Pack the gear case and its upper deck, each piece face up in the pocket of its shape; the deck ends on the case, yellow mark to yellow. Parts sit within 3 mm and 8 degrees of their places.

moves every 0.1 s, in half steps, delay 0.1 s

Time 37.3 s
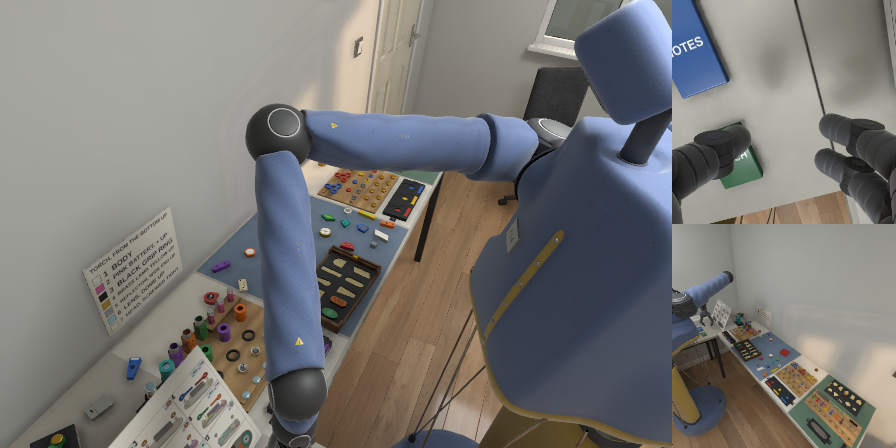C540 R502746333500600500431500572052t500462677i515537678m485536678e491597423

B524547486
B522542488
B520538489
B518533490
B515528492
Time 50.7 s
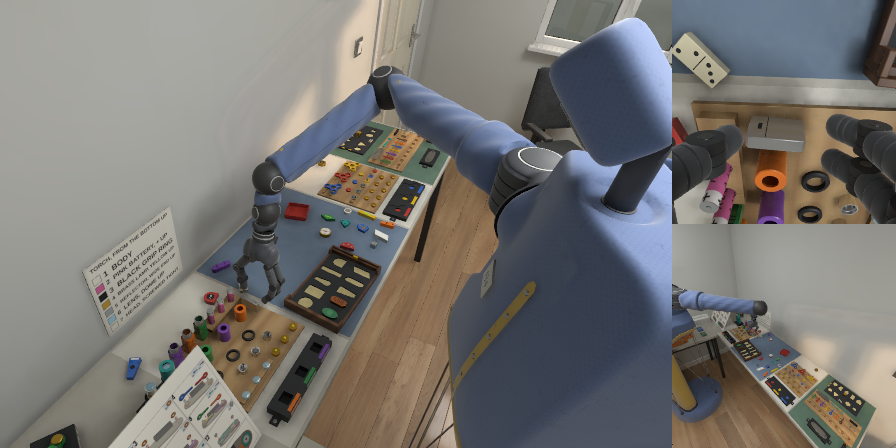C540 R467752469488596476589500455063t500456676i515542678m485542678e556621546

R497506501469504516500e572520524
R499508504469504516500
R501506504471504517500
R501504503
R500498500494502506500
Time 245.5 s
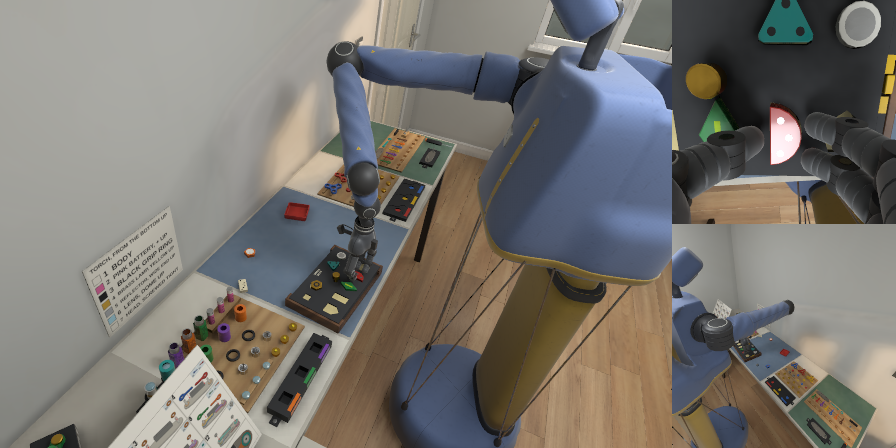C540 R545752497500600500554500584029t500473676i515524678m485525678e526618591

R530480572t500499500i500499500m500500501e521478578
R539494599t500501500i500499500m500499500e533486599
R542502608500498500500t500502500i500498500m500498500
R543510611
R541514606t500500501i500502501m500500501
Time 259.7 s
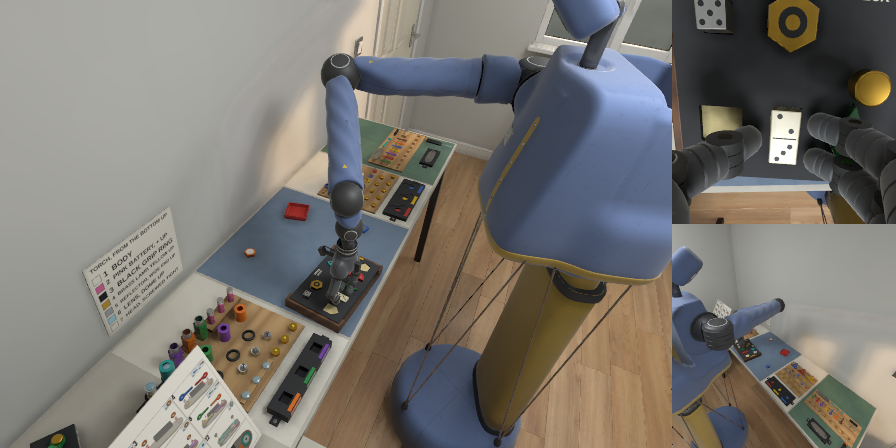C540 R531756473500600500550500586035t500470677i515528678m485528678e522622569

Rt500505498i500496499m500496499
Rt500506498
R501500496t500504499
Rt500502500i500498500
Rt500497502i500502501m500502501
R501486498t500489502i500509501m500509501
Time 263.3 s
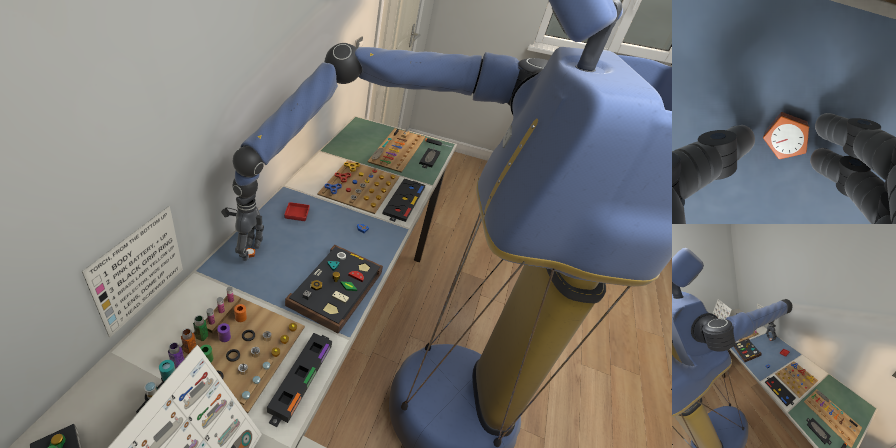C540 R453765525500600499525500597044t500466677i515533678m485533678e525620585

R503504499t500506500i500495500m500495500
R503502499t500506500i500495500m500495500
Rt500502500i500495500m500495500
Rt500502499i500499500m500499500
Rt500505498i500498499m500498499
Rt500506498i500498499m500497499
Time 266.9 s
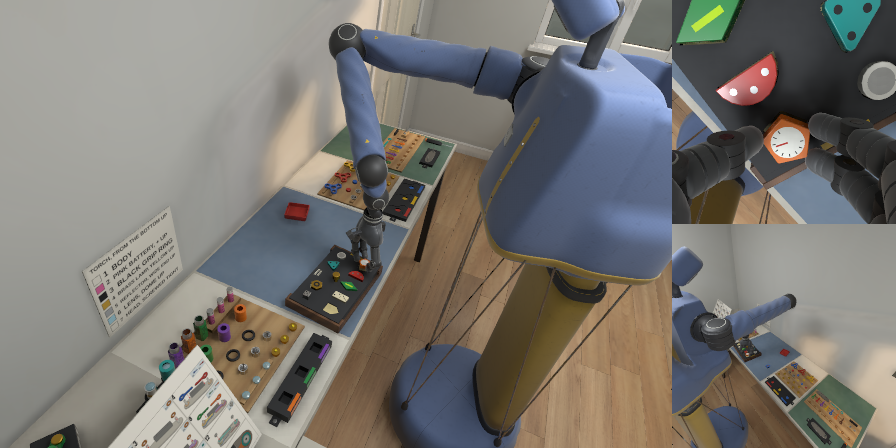C540 R552755507500600500459500591034t500472676i515528678m485529678e527608593

R503506499t500503499
Rt500501500i500499500m500499500
Rt500499500i500501500m500501500
Rt500498500i500502500m500503500
Rt500497500i500504500m500504500
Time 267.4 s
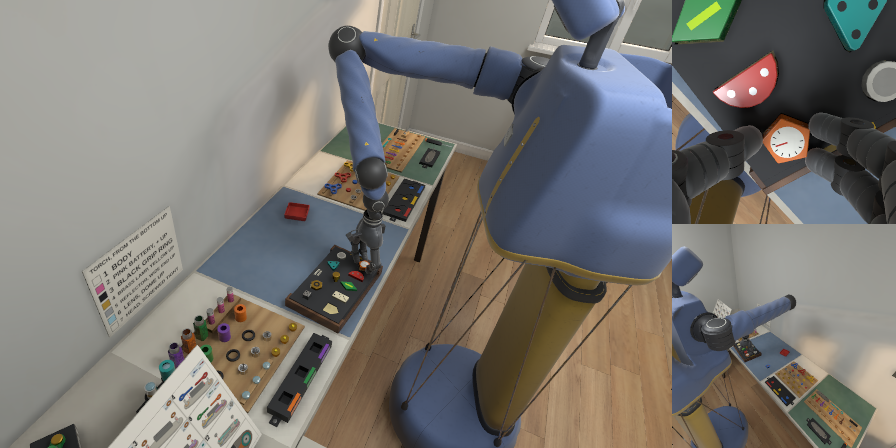C540 R552756507500600500459500591036t500471676i515529678m485529678e527609593

Rt500496500i500505500m500505500
Rt500496500
Rt500496500i500504500m500504500
hold
Rt500499500
Rt500501500m500502500
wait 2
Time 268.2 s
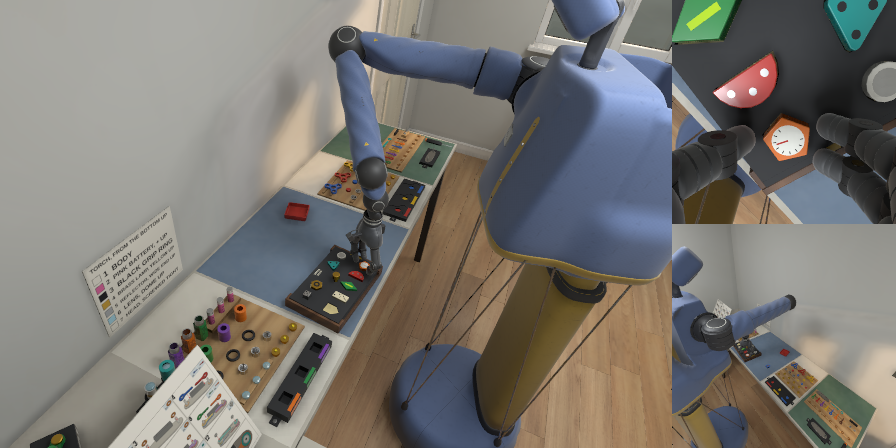C540 R552756507500600500459500591047t500466676i515535678m485535678e527609593

R502480501t500495500i500505500m500505500
R501462509500504500500t500493500i500506500
R502464535500524500500t500495500i500503500m500502500e517470548
R504480559500546500500i500499500m500499500e525486573
R504492567500564500500i500498500e530500583
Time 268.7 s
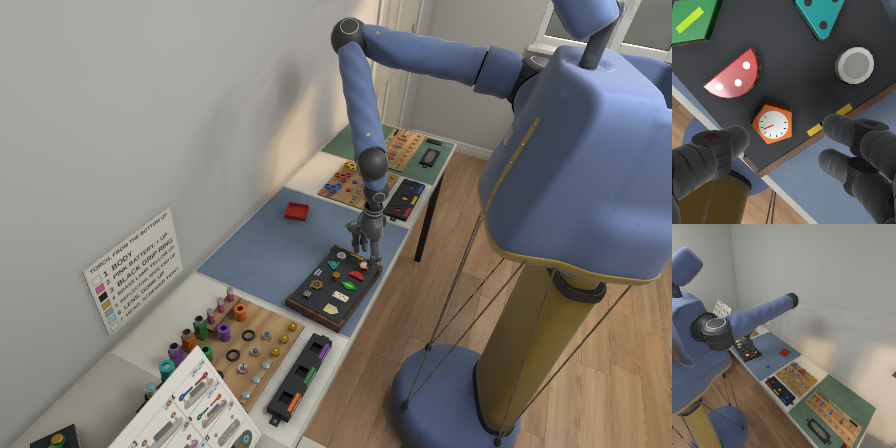C540 R552750513500600500471500596056t500461676i515539678m485539678e529604597

R501496562500576500500e532508584
R501498556500582500500e531514573
R502498549500584500500e532510571
R502498547500584500500e532510565
R503496546500586500500e533508563
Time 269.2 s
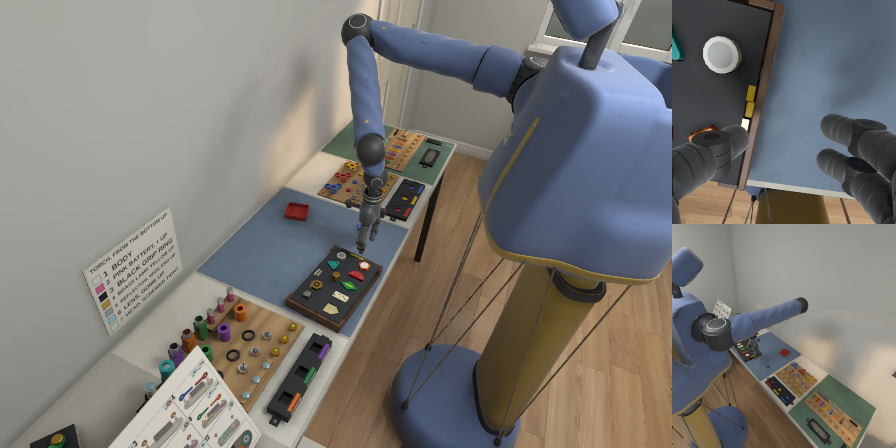C540 R552749529500600499542501591054t500461676i515538678m485538678e537605617

R503500546500586500500
R501500545500586500500
R503502546501586498500e537512558
R503502546503586499500e536508553
R502504547502586501500e538512554
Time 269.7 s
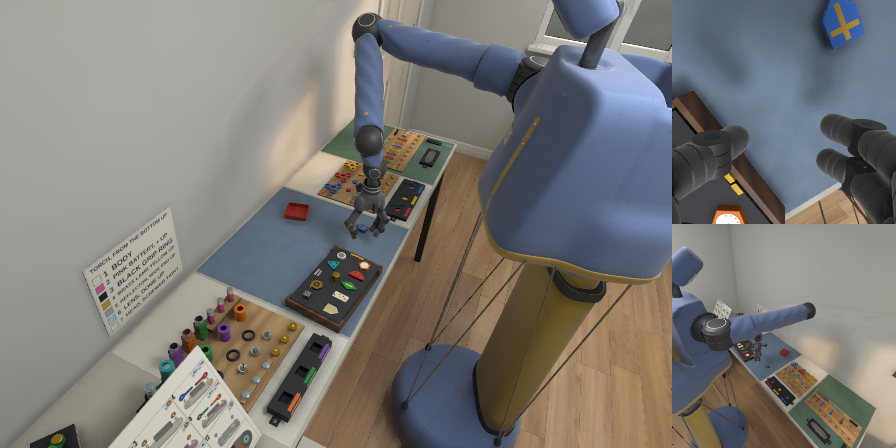C540 R553750543500600499597500525054t500461676i515538678m485538678e548609636

R502506547502584501500
R505510553500582500500
R501506556500580500500
R504514561500572500500
R501516562500558500500e571536574
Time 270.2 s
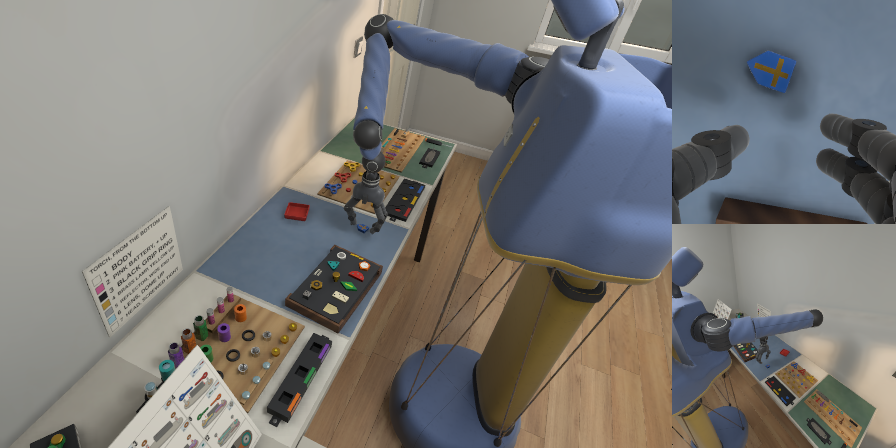C540 R553753557500600500590500457054t500461676i515538678m485538678e558612648

R501514558500534500500e570536565
R503512546
R501506522
R501500504
R501498498502500501500
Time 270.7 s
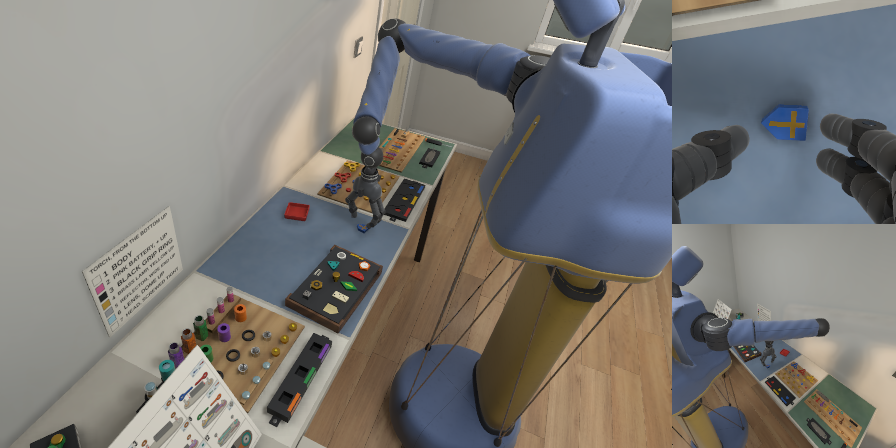C540 R553756568500600499579499439054t500461676i515538678m485538678e571618661

hold
hold
R503510499
R504522499
R504526499
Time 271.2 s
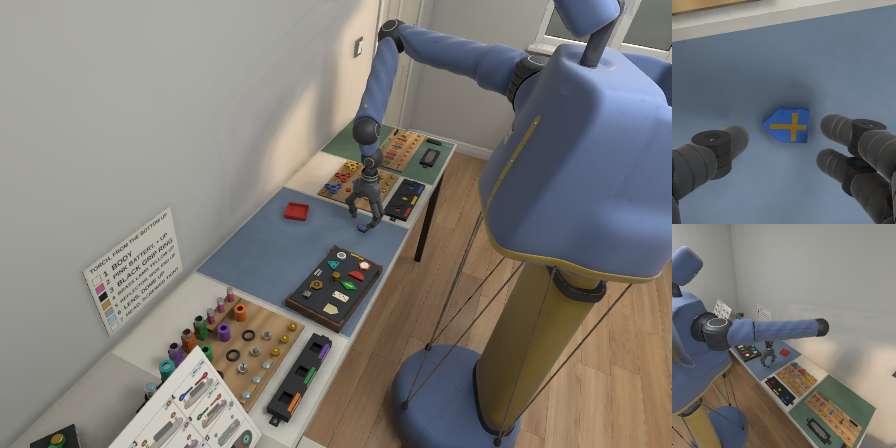C540 R554758569500600500579500439054t500461676i515538678m485538678e571619661

R501524498
R501520496
R503516497t500504500i500496500m500496500
R503512499
R501508498t500505500i500495500m500496500
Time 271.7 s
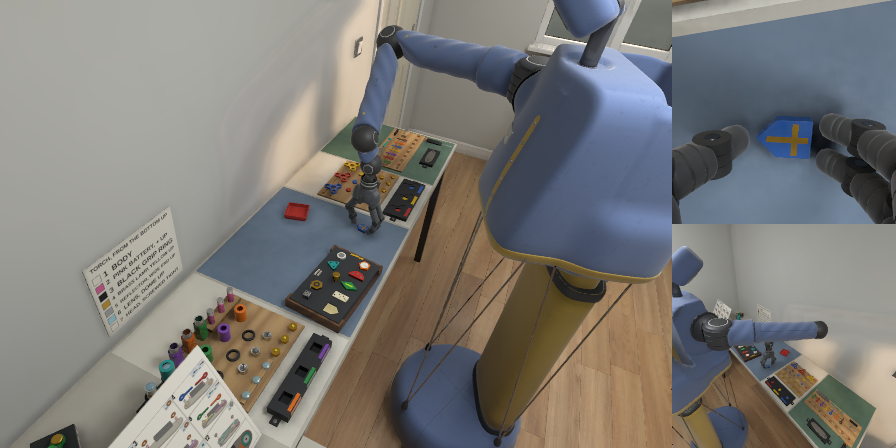C540 R554764569500600500579500439051t500462676i515536678m485536678e571623660

Rt500505500i500496500m500496500
R501500498i500496500m500496500
Rt500505500i500496500m500496500
Rt500501500i500501500m500501500
Rt500503499i500499500m500499500
Rt500505498i500497499m500497499
R501498496t500505499
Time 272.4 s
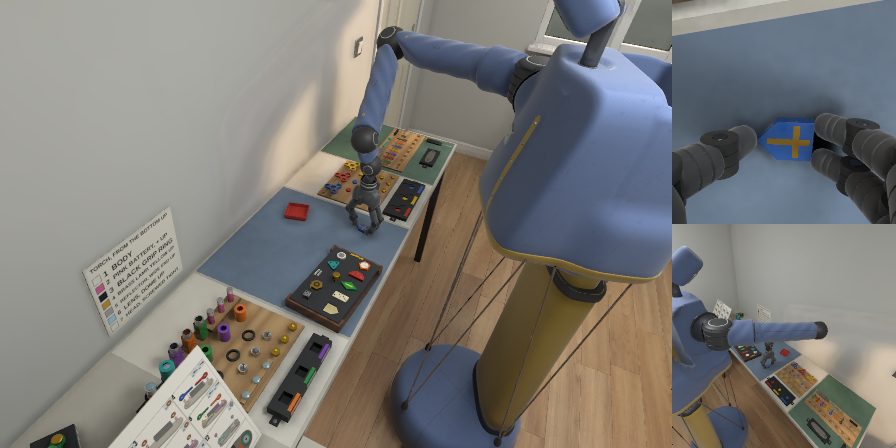C540 R554765569500600500579500439043t500467676i515533678m485533678e571624660

R500486489m500496499
R498472476500498500500e486484491
R490466450500484500500e460480462
R483468424502468501500e436482441
R478470412502452501500e431484433
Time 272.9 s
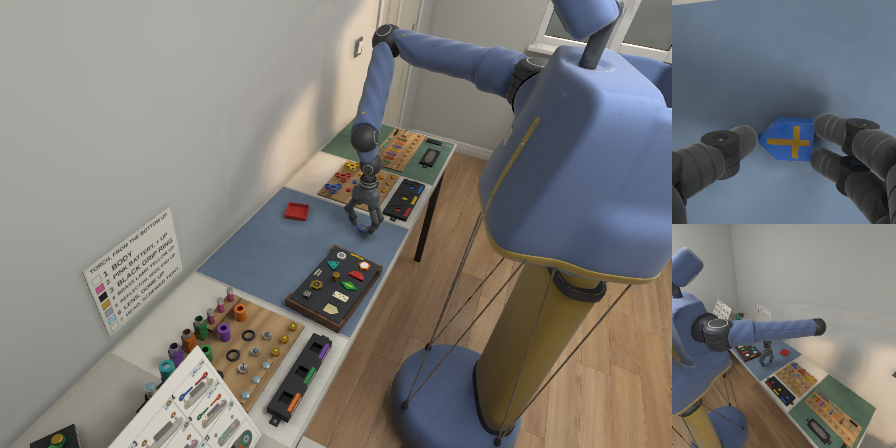C540 R552760561500600500584500446042t500468676i515533678m485533678e566622656

R480474414500440500500e439486432
R483474422500432500500e446482436
R486474427500430500500e450478438
R485476429500428500500
R484478431500426500500
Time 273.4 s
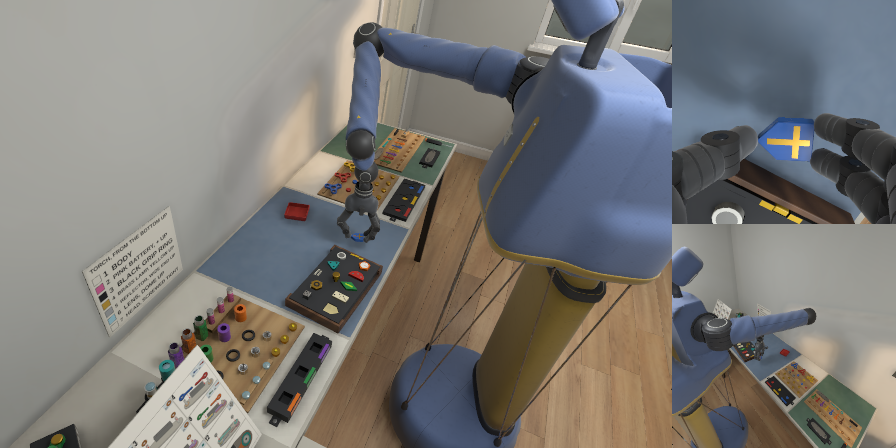C540 R546754540500600500600500502042t500468676i515533678m485533678e548616636

R484478433500424500500
R485480435500424500500e465478439
R487484436500424500500e467478437
R487484436499422502500e470478441
R486484438499422502500e474482442
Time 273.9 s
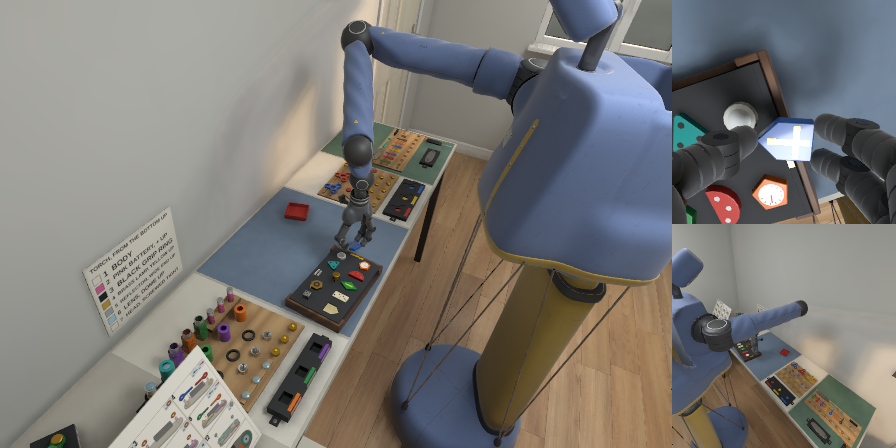C540 R541749523500600500574500567042t500468676i515532678m485533678e537611618

R486486438500422500500e475480440
R488490438500422500500e477484439
R482482436500422500500e479476439
R487486436500422500500e480478436
R487486434500424500500
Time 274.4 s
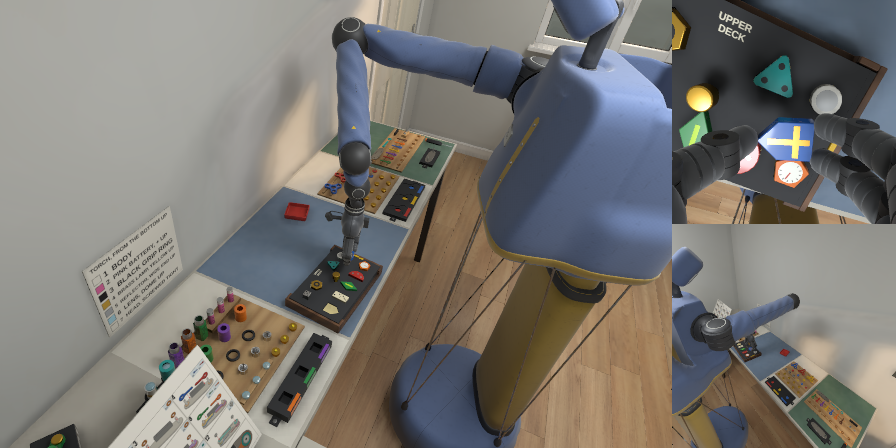C540 R537746507500600500510500599042t500468676i515532678m485533678e529604600

R484486433499424502500
R484488431500424500500
R485492429500426500500
R483496424500428500500
R482504419500432500500e490488416
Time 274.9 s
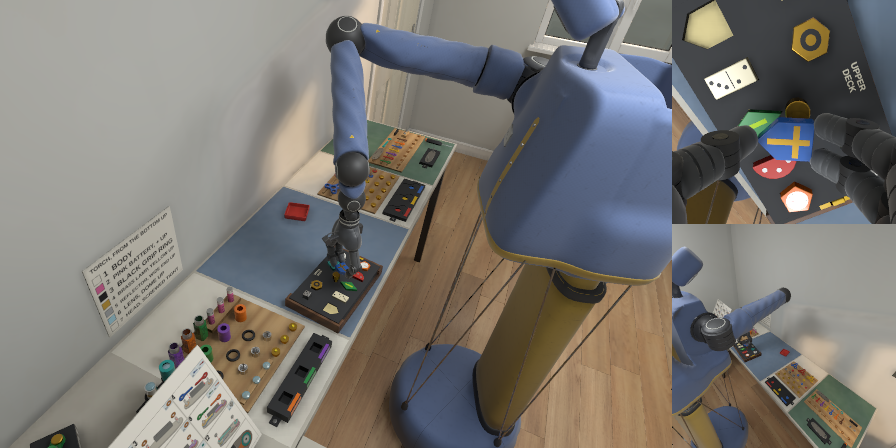C540 R532744488501600500443500582042t500468676i515532678m485533678e524599580

R480512414499438502500e491496412
R479522410499456502500e492514408
R481526410498474499500
R485524429498488499500
R489516454499496502500
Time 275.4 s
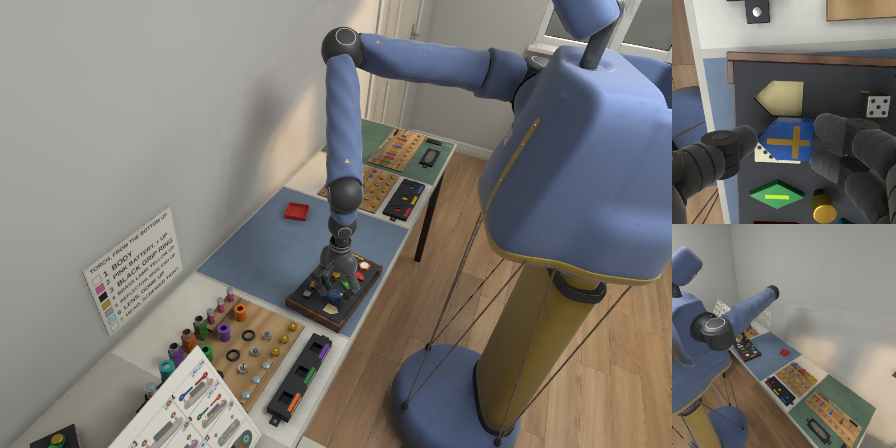C540 R526749466501600500414501552042t500468676i515532678m485533678e522600556

R495506477
R501500492
hold
hold
hold
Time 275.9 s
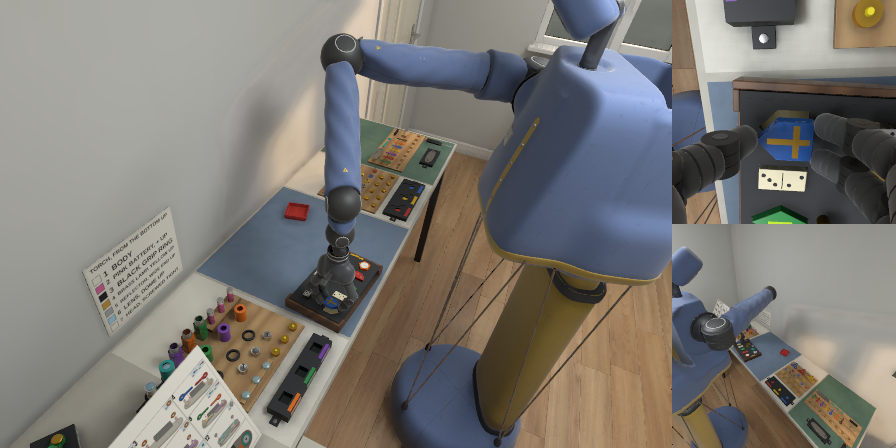C540 R525751461500600500414500551042t500468676i515532678m485533678e522602550

hold
R503508499
R503518497
R503520497
R503514499
R502510501
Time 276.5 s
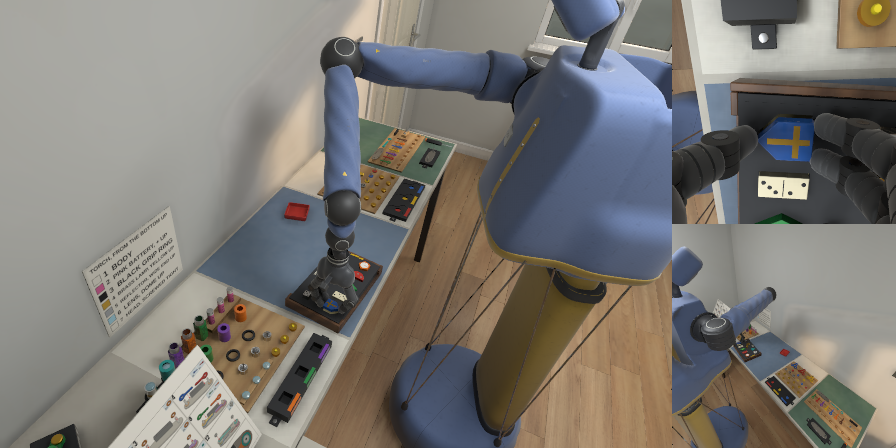C540 R525754461500600500414500551042t500468676i515532678m485533678e521605549

R503506499t500503499m500497500
Rt500501500i500499500m500499500
Rt500499500i500501500m500501500
Rt500498500i500502500m500502500
Rt500496500i500504500m500504500
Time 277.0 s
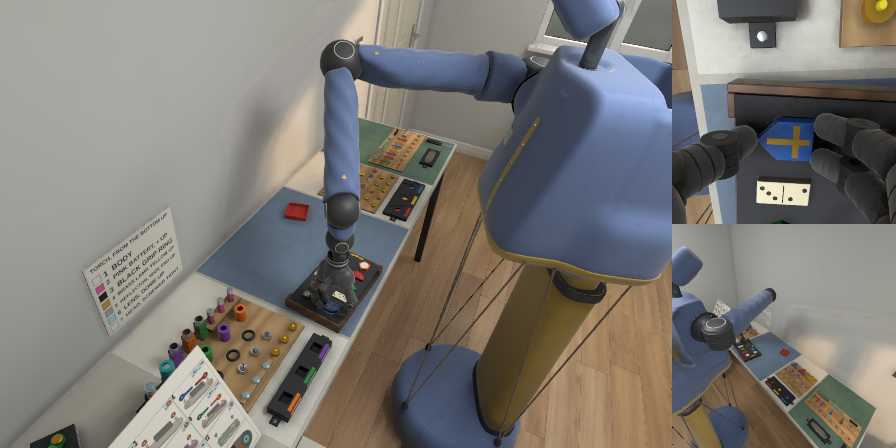C540 R525756461500600500414500551043t500467677i515533678m485533678e521606549

Rt500495500i500505500m500504500
Ri500503500m500504500
Ri500501500m500503500
Rm500503500
hold
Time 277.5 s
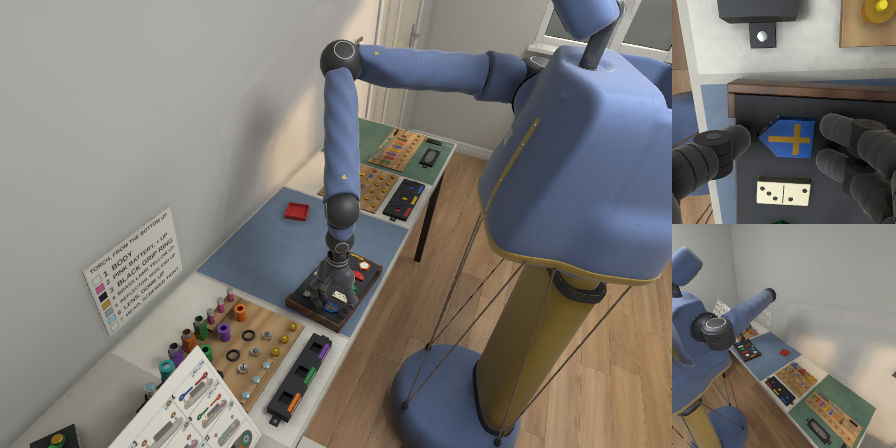C540 R525756461500600500414500551054t500462677i515537678m485539678e521606549

hold
R501478498
R503454499t500495500i500504500m500505500
R510424495t500493500i500506500m500504500
R520402490
R528394487
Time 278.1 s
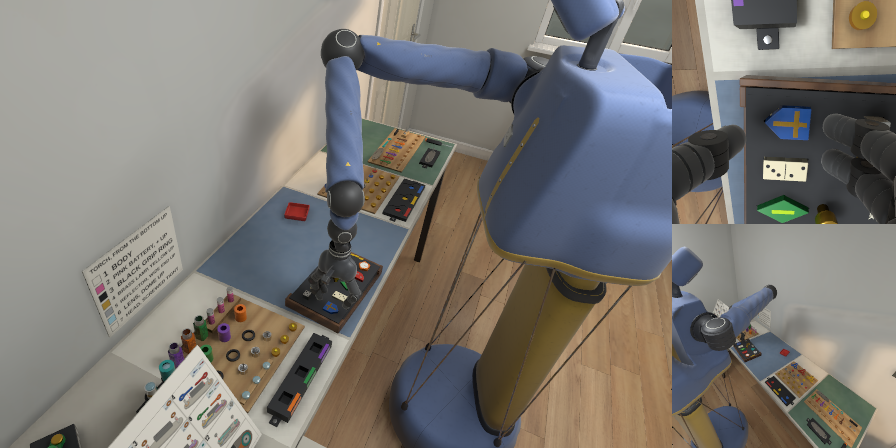C540 R527741461500600500414500551064t500456676i515542678m485543678e522595551

R529400485
R524422487
R516448491
R510474495
hold
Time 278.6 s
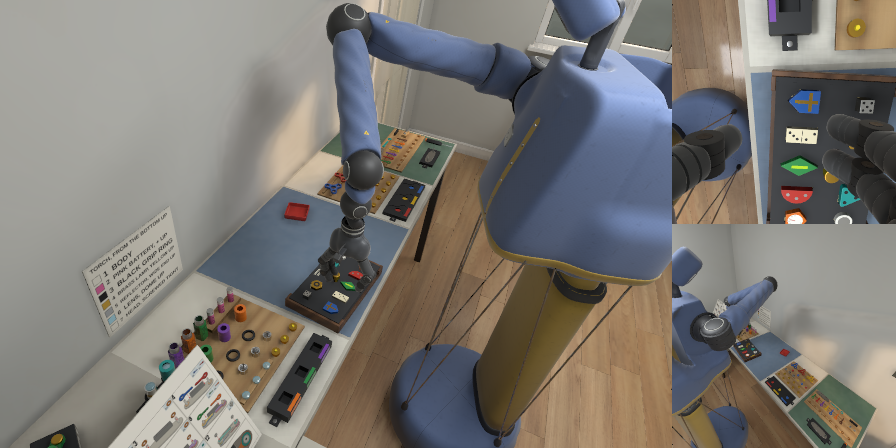C540 R532724458500600500414500551065t500455676i515543678m485543678e524584552

hold
hold
hold
hold
hold
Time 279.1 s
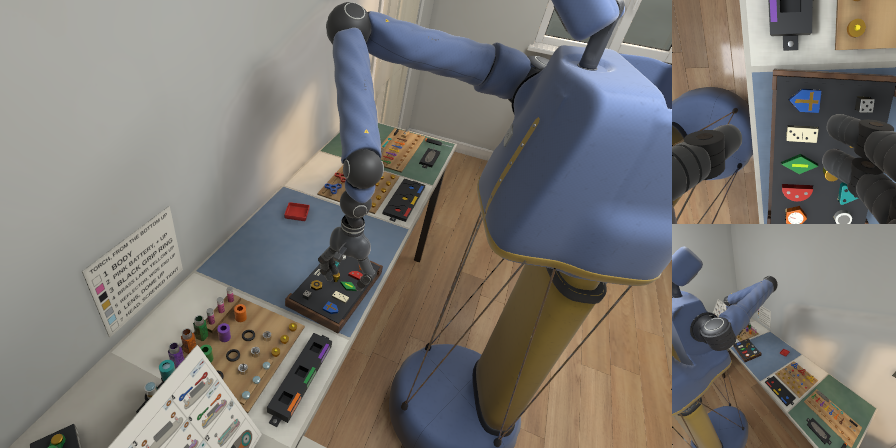C540 R532723458500600500414500551065t500455676i515543678m485543678e524583552

hold
hold
hold
hold
hold
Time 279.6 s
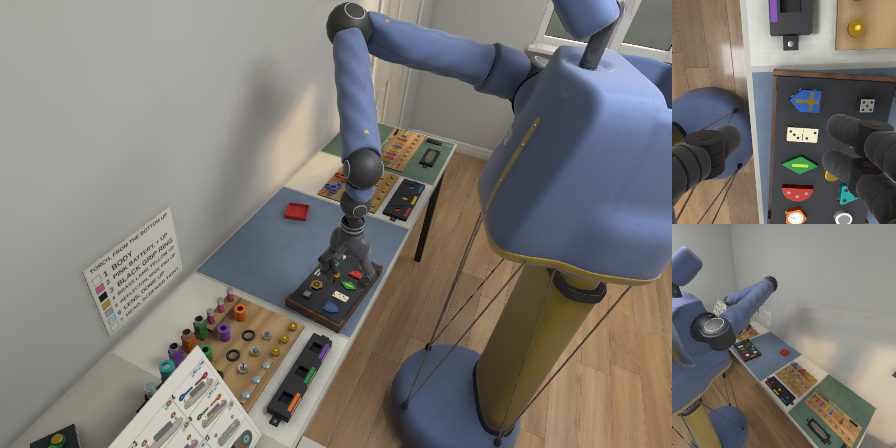C540 R532723458500600500414500551065t500455676i515543678m485543678e524583552

done
